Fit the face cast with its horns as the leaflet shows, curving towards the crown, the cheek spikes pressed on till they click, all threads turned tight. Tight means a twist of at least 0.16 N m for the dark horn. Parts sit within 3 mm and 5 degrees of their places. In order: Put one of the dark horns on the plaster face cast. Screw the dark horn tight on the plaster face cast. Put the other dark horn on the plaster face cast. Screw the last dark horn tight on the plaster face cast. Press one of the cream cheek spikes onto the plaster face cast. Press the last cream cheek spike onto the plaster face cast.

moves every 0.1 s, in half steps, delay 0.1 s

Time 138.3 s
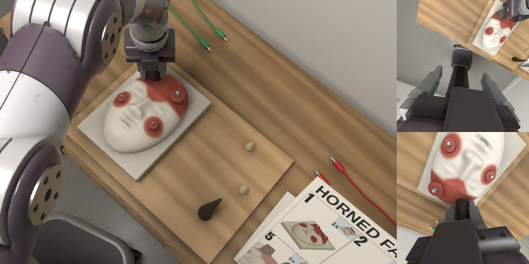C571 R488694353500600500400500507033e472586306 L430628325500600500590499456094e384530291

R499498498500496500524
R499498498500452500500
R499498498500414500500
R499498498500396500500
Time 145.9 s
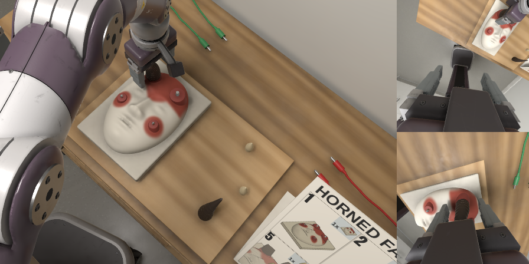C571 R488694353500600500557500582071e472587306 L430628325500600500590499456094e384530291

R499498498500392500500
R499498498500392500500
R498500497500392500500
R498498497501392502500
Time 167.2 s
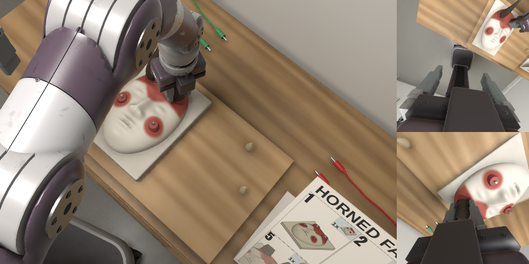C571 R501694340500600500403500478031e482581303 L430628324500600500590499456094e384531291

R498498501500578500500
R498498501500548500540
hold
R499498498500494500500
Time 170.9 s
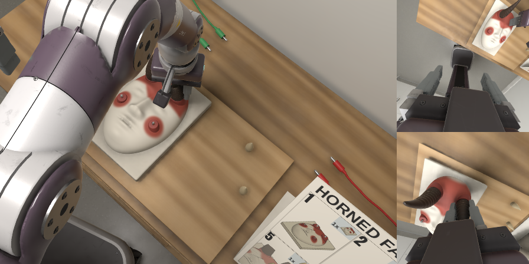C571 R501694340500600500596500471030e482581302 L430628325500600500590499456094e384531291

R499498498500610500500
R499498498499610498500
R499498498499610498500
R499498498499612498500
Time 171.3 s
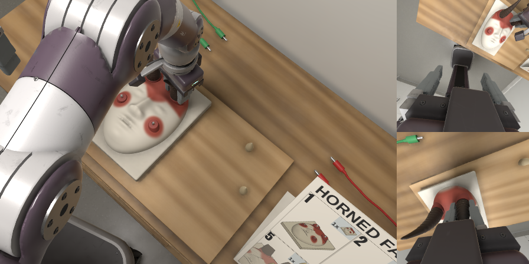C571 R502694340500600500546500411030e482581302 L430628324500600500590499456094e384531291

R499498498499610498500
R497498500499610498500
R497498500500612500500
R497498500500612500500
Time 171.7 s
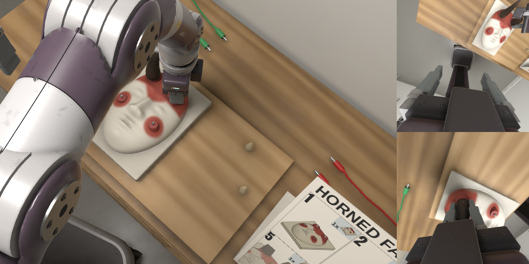C571 R502694340500600500469500405030e482581302 L430628324500600500590500456094e384531291

R497498500500610500500
R497498500500610500500
R497498500500612500500
R497498500500612500500
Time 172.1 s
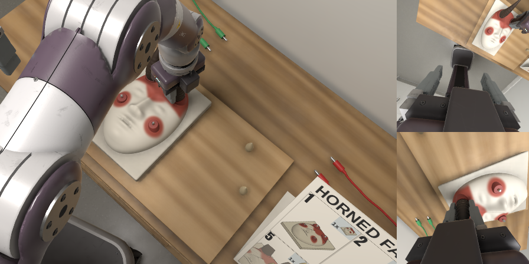C571 R501694340500600500410500456030e482581302 L430628324500600500590500456094e384531291

R498498501500610500500
R498498501500594500500
R498498501500564500500
R498498501500534500540
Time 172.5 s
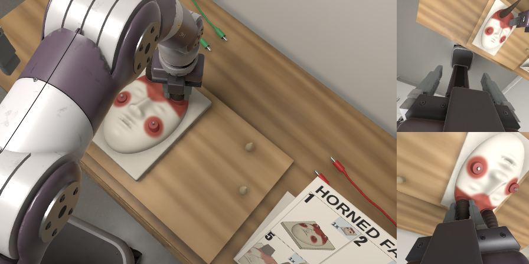C571 R501694340500600500402500520030e482582302 L430628324500600500590499456094e384531291

R498498501500510500540
R499498498500476500524
R498498497500432500500
R498498497500402500500
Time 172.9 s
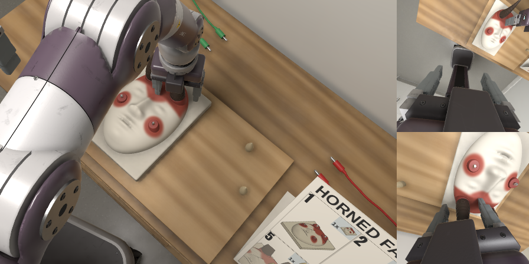C571 R501694341500600500400500504071e482581302 L430628325500600499590499456094e384531291

R498498497500392500500
R499498498500392500500
R499498498500392500500
R499498498501392502500
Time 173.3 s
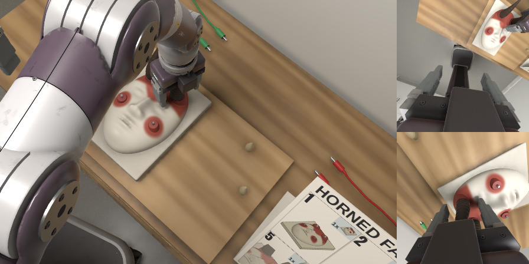C571 R501694340500600500426500432071e481582302 L430628325500600500590499456094e384531291

R499498498501390502500
R499498498500390500500
R499496498500392500500
R499496498500392500500
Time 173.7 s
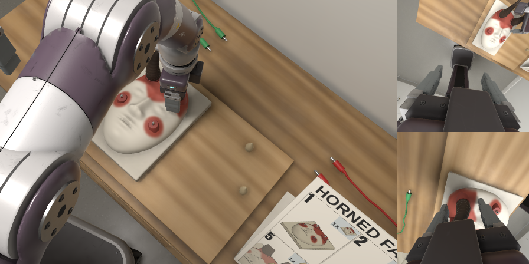C571 R501694340500600500496500400071e481581302 L430628325500600500590499456094e384531291

R499498498500392500500
R499498498500392500500
R499498498500392500500
R499498498500390500500
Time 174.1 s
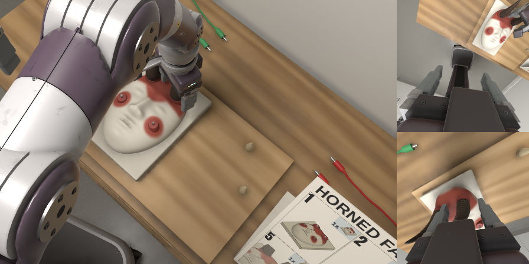C571 R502694341500600500568500427071e481581302 L430628325500600500590499456094e384531291

R499498498500392500500
R499498498500392500500
R499498498500392500500
R499498498500392500500
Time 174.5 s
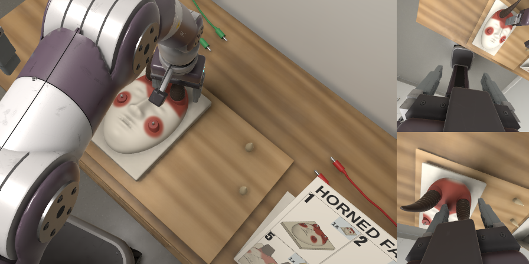C571 R502694340500600500600500496071e481582302 L430628325500600500590499456094e384531291

R499498498500392500500
R499498498500392500500
R497496500500392500500
R497496500500392500500
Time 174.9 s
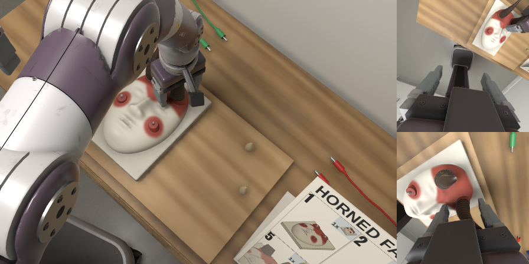C571 R501694340500600500574500568071e481582302 L430628325500600500590499456094e384531291

R499498498503390500500
R499498498501390502500
R499498498500392500500e504496505 Le501502502
R499498498502392499500
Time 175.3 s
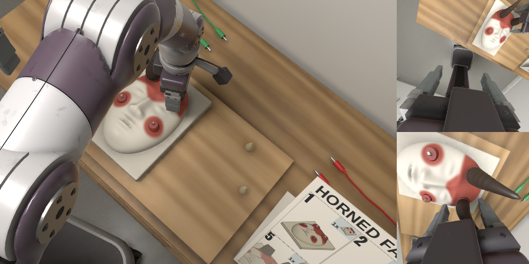C571 R501694341500600500504500600071e482581302 L430628325500600500590500456094e384531291

R498498497502392499500
R499498498500392500500
R499498498500390500500
R499498498500414500500
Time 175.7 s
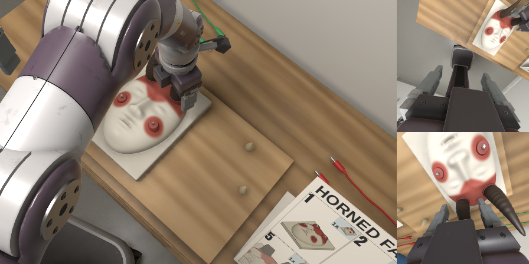C571 R501694341500600500432500573071e482581302 L430628325500600500590499456094e384531291

R499498498500458500500
hold
hold
R498498497500500500460
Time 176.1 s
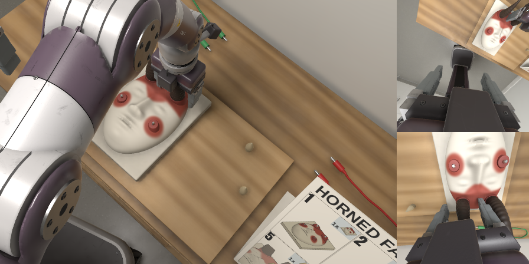C571 R501694341500600500419500559071e482581302 L430628325500600500590499456094e384531291

R498498497500500500460
R499498498500500500460
R499498498500500500468
R497498500500508500500
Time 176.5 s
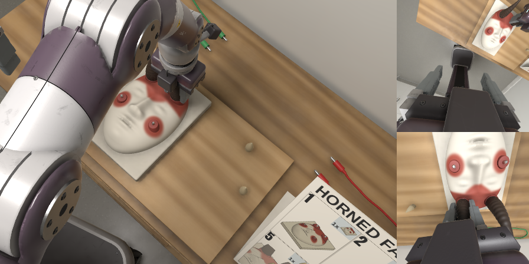C571 R501694340500600500419500559031e482581302 L430628325500600500590499456094e384531291

R497498500500546500500
R497498500500588500500
R499498498500612500500
R499498498500616500500
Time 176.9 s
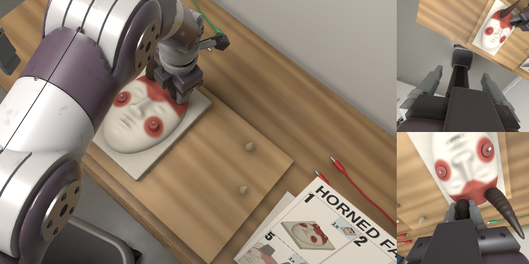C571 R501694340500600500460500592031e482581302 L430628325500600500590500456094e384531291

R499498498500614500500
R497498500500614500500
R497498500500614500500
R497498500500614500500
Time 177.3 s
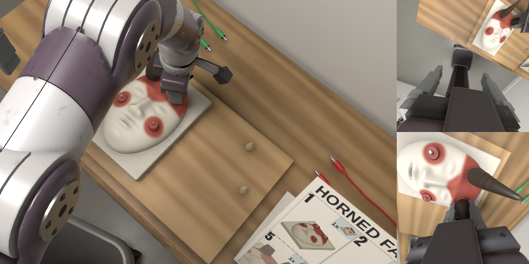C571 R501694340500600501540500592031e482581302 L430628324500600500590500456094e384531291

R497498500500614500500
R499498498498614501500
R499498498498616501500
R499498498498616501500
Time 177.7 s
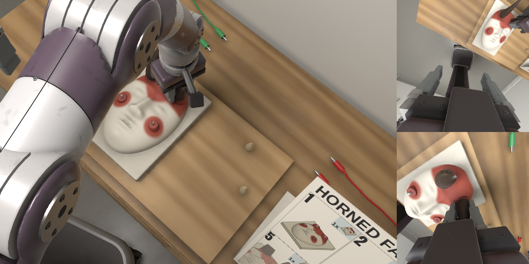C571 R501694340500600501595500532031e482581302 L430628325500600500590499456094e384531291

R497498500498614501500
R497498500500614500500
R497498500500616500500
R497498500500616500500
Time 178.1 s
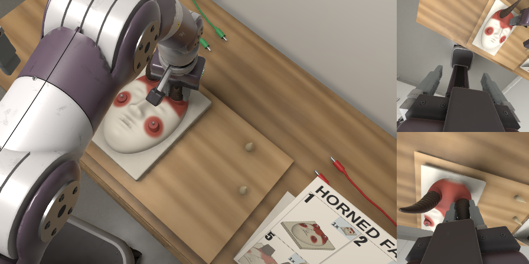C571 R501694340500600500588500452031e481581302 L430628324500600500590500456094e384531291

R499498498500614500500
R499498498500614500500
R499498498500616500500
R499498498500614500500
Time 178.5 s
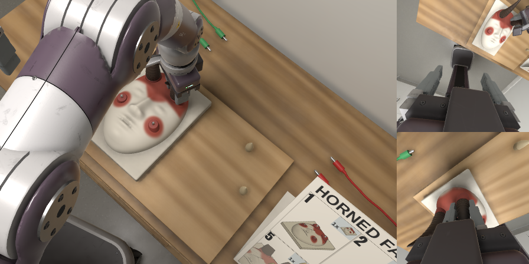C571 R501694340500600500524500403031e482581302 L430628325500600500590499456094e384531291

R499498498500614500500
R497498500500614500500
R497498500498614501500
R499498498498616501500
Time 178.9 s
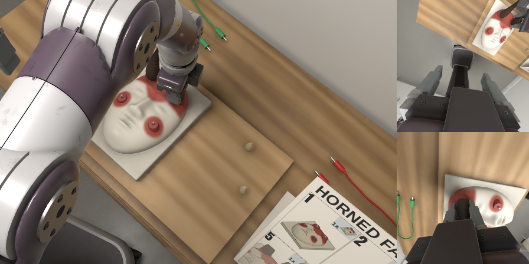C571 R501694340500600500445500416031e481581302 L430628324500600500590499456094e384531291

R499498498500616500500
R499498498500614500500
R499498498500614500500
R499498498499610498500
